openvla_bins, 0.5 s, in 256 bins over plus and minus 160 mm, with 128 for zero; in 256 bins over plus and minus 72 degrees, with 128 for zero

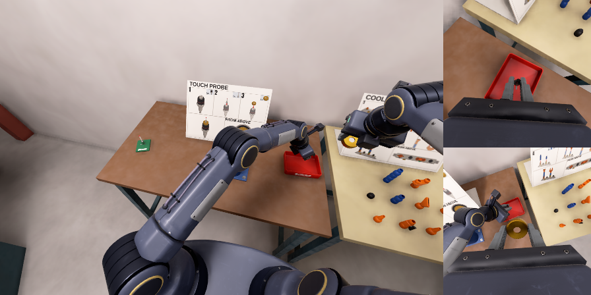R 376 -22 516, 19 23 95, 89 37 -27, 45. L 383 34 807, 54 44 72, 22 75 -62, 12. Base. Head 10 50. Camera 743, 0 -64 -77

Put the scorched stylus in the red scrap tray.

128 128 128 128 128 128 78 130 136 138 128 128 128 0 128 128 128 128 128
